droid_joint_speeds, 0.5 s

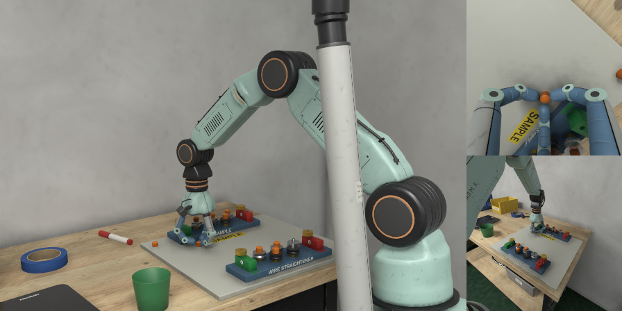R joints -14 34 89 -3 50 13, 518 130 20, -1 0 -100, 100 4 -1, 21, tips 0 -19 132, 16 9 133, -16 9 133. Torso joints 271. Base. Camera -599 803 509, 80 -57 -19, -58 -81 -2

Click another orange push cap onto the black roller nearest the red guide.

[0.00, 0.00, 0.00, 0.00, 0.00, 0.00, 0.96, 0.000, 0.016, 0.000, -0.016, -0.007, 0.000, 0.016, -0.008, 0.000, 0.000, 0.000, 0.000, 0.000]
